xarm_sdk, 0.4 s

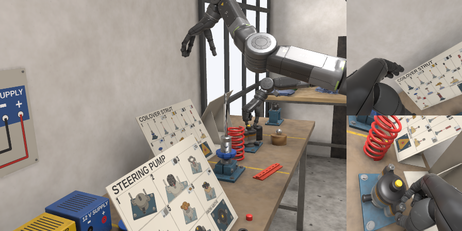R 525 -379 106, 0 0 -100, 66 75 0, 12, tips 15 28 124, 15 66 125, 6 44 74, -10 40 66, -21 39 60. L 614 47 502, 0 0 -100, -100 0 0, 96, tips 15 12 123, 21 -106 124, 4 -106 125, -13 -107 122, -28 -104 102. Base. Camera 78 1254 567, 47 -85 -23, -88 -48 -5
right.set_servo_cartesian([525.3, -379.4, 106.4, -180.0, 0.0, 138.6])
right.set_gripper_position(106)
right.move_thumb(14.9, 27.9, 123.9)
right.move_index(15.4, 66.0, 125.4)
right.move_middle(6.2, 43.7, 73.8)
right.move_ring(-9.6, 40.1, 65.8)
right.move_little(-21.4, 38.7, 59.7)
left.set_servo_cartesian([613.6, 46.6, 501.7, 180.0, 0.1, -89.9])
left.set_gripper_position(850)
left.move_thumb(15.1, 12.0, 123.1)
left.move_index(21.1, -105.7, 124.2)
left.move_middle(4.0, -106.2, 125.3)
left.move_ring(-12.5, -106.9, 121.5)
left.move_little(-28.1, -104.4, 102.2)
base.move(0.0, 0.0, 0.0)

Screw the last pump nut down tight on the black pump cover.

right.set_servo_cartesian([526.3, -379.8, 105.2, -180.0, 0.0, 144.9])
right.set_gripper_position(0)
right.move_thumb(14.9, 35.1, 124.3)
right.move_index(15.4, 58.0, 125.1)
right.move_middle(6.1, 43.7, 73.8)
right.move_little(-21.2, 38.7, 59.8)
left.set_servo_cartesian([614.5, 46.9, 501.2, 179.9, 0.1, -89.9])
base.move(0.0, 0.1, 0.0)
